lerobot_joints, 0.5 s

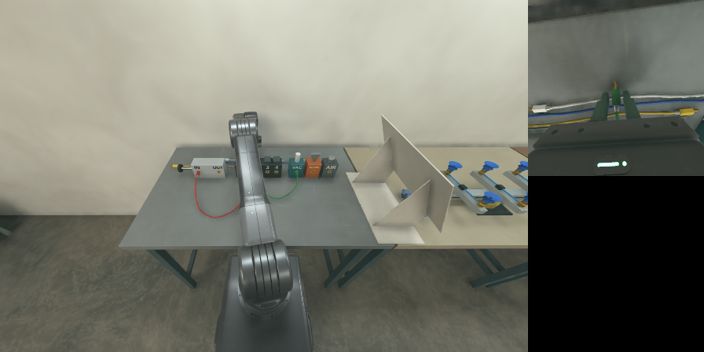R joints -10 79 22 2 88 11, 781 71 27, -17 0 -99, -2 -100 0, 26. Torso joints 523. Base. Head 0 45. Camera -85 1 708, 71 0 -71, 0 -100 0
{"j1.pos": -10.2, "j2.pos": 79.4, "j3.pos": 22.0, "j4.pos": 1.8, "j5.pos": 88.0, "j6.pos": 11.0, "grip.pos": 23, "t1.pos": 523.1, "forward.pos": 0.0, "left.pos": 0.0, "turn_left.pos": 0.0, "pan.pos": 0.0, "tilt.pos": 44.8}

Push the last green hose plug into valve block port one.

{"j1.pos": -10.3, "j2.pos": 79.4, "j3.pos": 21.9, "j4.pos": 1.9, "j5.pos": 88.0, "j6.pos": 11.0, "grip.pos": 0, "t1.pos": 523.1, "forward.pos": -0.1, "left.pos": 0.0, "turn_left.pos": 0.0, "pan.pos": 0.0, "tilt.pos": 44.8}
